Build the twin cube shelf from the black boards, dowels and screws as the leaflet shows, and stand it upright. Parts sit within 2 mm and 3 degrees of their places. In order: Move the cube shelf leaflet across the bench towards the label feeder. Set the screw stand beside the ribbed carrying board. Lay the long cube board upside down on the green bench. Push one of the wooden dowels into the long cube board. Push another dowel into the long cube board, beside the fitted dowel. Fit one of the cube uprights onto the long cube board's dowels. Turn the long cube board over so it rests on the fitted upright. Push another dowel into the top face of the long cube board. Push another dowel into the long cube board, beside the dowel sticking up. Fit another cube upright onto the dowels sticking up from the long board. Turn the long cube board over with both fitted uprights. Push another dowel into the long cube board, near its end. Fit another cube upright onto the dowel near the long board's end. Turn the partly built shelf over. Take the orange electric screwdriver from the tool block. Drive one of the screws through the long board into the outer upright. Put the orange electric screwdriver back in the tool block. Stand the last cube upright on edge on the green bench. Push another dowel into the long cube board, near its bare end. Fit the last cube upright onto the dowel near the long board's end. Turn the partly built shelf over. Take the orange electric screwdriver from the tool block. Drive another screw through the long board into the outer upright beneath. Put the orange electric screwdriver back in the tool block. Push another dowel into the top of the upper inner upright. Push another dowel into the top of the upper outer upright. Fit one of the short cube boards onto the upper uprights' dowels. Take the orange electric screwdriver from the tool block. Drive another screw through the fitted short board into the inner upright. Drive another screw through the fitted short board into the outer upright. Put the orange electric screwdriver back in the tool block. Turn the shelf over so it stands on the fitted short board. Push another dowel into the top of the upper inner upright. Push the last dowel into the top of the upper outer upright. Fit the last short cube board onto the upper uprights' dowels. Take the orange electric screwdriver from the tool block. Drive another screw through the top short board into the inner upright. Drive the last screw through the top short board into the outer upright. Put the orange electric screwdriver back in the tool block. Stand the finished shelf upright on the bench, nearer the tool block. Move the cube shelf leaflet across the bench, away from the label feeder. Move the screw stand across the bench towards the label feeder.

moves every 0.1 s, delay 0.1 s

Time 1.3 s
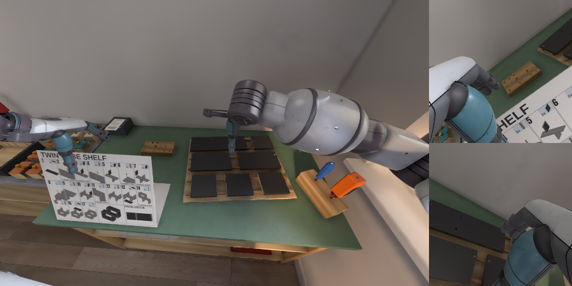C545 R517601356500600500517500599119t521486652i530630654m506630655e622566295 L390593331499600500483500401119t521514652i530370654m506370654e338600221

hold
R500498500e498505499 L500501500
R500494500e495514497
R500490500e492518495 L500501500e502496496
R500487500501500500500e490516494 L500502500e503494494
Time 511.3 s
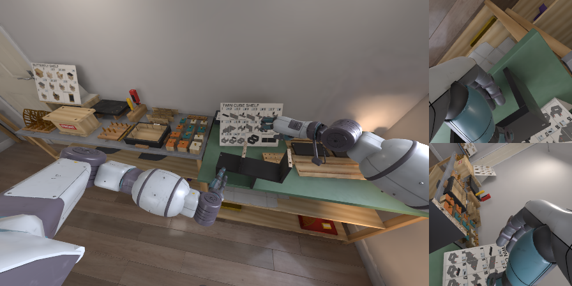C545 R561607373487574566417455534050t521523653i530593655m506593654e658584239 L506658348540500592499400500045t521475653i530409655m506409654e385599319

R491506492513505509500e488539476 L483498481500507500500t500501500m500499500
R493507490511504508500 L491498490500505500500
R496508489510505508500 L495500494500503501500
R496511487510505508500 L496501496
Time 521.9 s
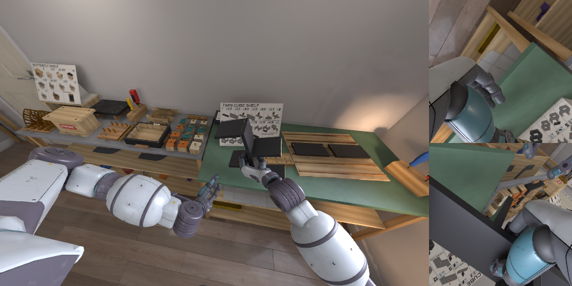C545 R544631361520500598414549517008t524545652i530574655m505572654e613645213 L499657339550501587500400500051t521478653i530407655m506407655e374594313

R500502500496500482500
R500503500496500482500i496475490
R500504500496500481500
R500506500496499481500t500529488i495477491m501485493
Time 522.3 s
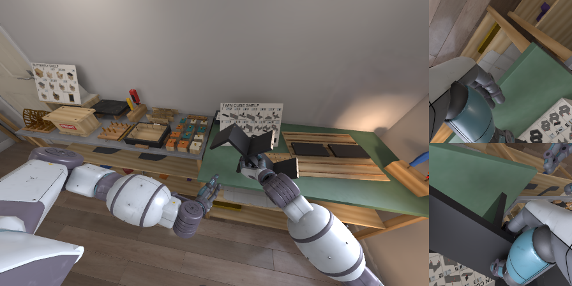C545 R544632361520501598430570514009t523544652i535572655m505575655e615643221 L499657339550501587500400500051t521478653i530407655m506407655e374594313

R500508500496499482500
R500510500495500482500e495500516
R500511500496500482500e493502515
R499512500496500481500
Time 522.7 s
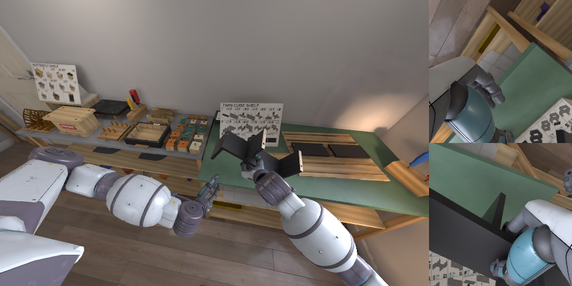C545 R544636361519501598451587509009t523544652i534572656m506575655e616642228 L499657339550501587500400500051t521478653i530407655m506407655e374594313

R499515500496500481500
R499515501496500482500t501529488i495476490
R500517500496500482500
R500517499496500483500
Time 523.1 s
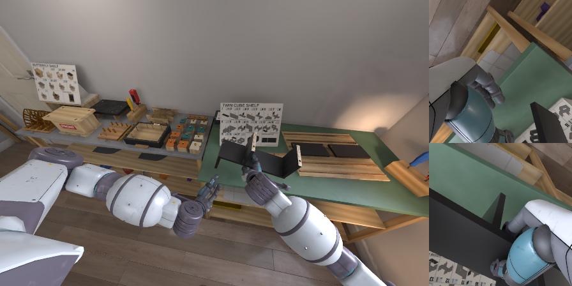C545 R544642361519501598476597503009t523544652i534572656m506575655e614642234 L499657339550501587500400500051t521478653i530407655m506407655e374594313

R500515500497500485500
R499510500498500490500
R499506500499500494500
R500501500500500497500
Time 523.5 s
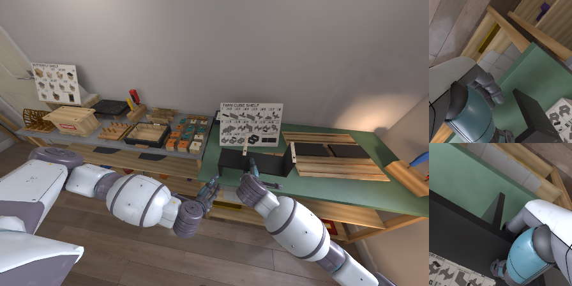C545 R544650361519502598498600499009t522544652i535571656m506575655e612642238 L499657339550501587500400501051t521478653i530407655m506407655e374594313

hold
hold
hold
Rt502530488i494476489m501484492
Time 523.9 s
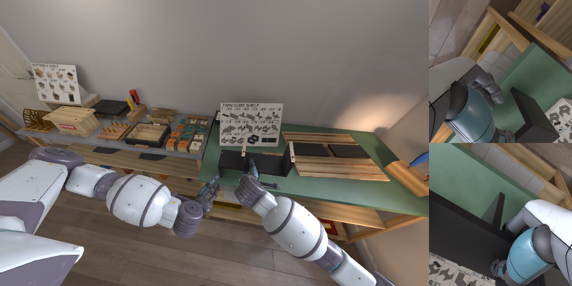C545 R544650361519501598499600499009t522544652i535571656m506575655e612642238 L499657339550501587500400500051t521478653i530407655m506407655e374594313

hold
hold
Rt506529488i501474488
hold
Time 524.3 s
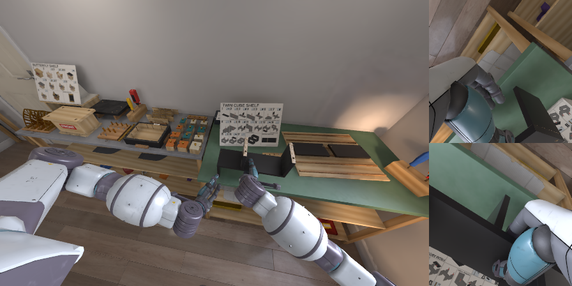C545 R544650361519502598499600499009t519544652i526573655m506573654e611642238 L499657339550501587500400501051t521478653i530407655m506407655e374594313

Ri504472488m500488494
hold
R499499499499500500500
R499500499498500501500
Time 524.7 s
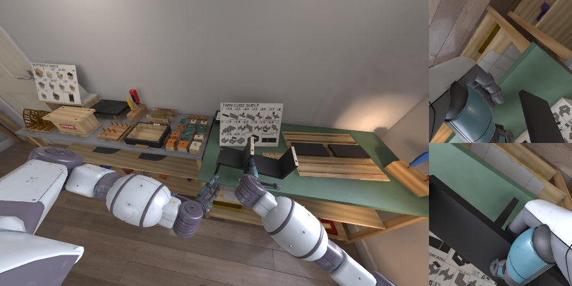C545 R544650361519502598499600499008t524544652i530573656m506571653e612642238 L499657339550501587500400500051t521478653i530407655m506407655e374594313

R498501499496499502500t501530488i497474489m501488495
R498502500495499503500
R498504500494498503500
R498506500494498503500
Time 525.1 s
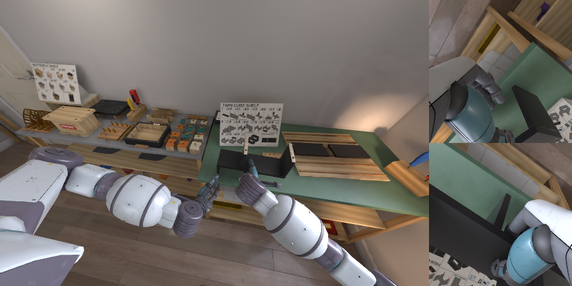C545 R544651361518507598497600493009t521544652i528573655m505573654e612642239 L499657339550501587500400500051t521478653i530407655m506407655e374594313

R499507499496499502500t504529488i502472488
R499507499498500501500
R499507499
R499506500t499530487i494474488
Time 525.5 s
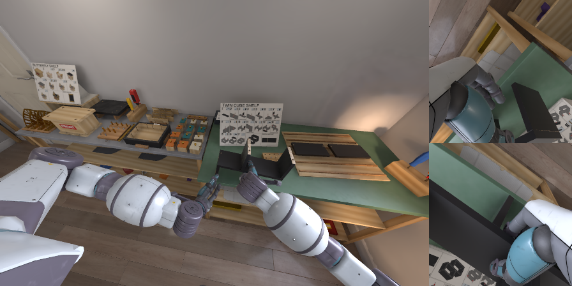C545 R543655361516514598494599487009t525544653i535573656m506572654e612642239 L499657339550501587500400501051t521478653i530407655m506407655e374594313

R500506499i492477489m501486493
R500504499e498502496
hold
R499502500t505530488i501475489
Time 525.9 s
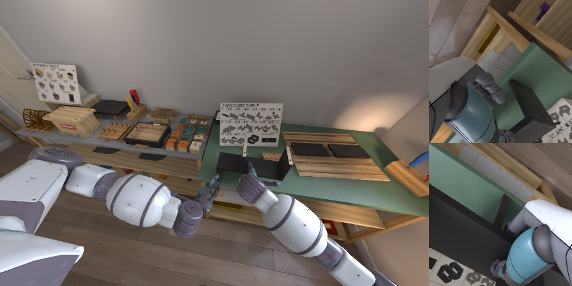C545 R543658361516513598494599488009t520543652i528572655m506573655e611642239 L499657339550501587500400500051t521478653i530407655m506407655e374594313

hold
hold
R500502500t505524492i504480492m500491496
R500501500t501508498i502494498m500497499
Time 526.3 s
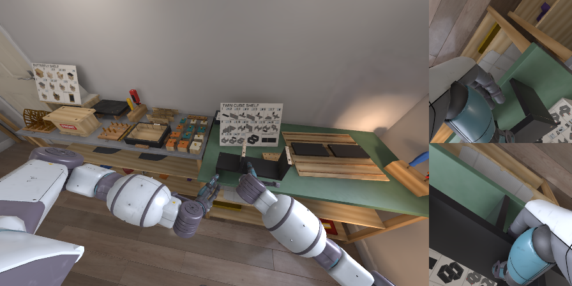C545 R543658362516513598494599488009t519543652i525571654m506572654e611643239 L499657339550501587500400501051t521478653i530407655m506407655e374594313

R500500500t499500500i499500500m500501500
R500499499t499500500i498501500
R500499498500500500500t500500499i499501500m500501500
R499499495t500500499i499501499
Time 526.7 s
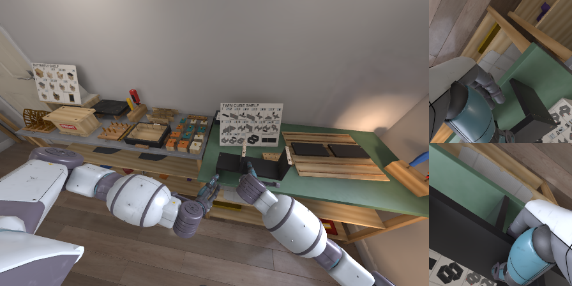C545 R543658361516513598494599487013t519540653i525573655m506574655e611643238 L499657339550501587500400501051t521478653i530407655m506407655e374594313

R497498488t500498499i499502499m500503499
R496497480t501494500i500509499m500507499
R495496472t502490500i502513499m500512499
R495496467t502489501i503515500m500512500
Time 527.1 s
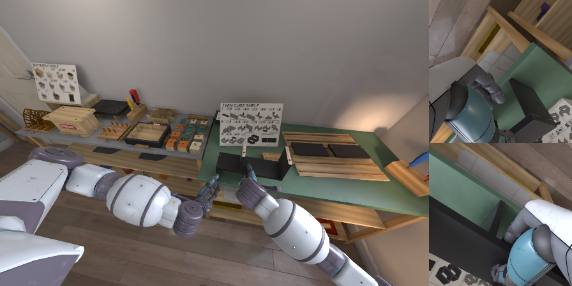C545 R542657355516513598494599487022t519537652i525578654m506579654e612643236 L499657339550501587500400500051t521478653i530407655m506407655e374594313

R494495462t501489501i504511501m500511501
R493495459t501491501i503508501m500508501e501504475
R493495461
R494495465i501502500
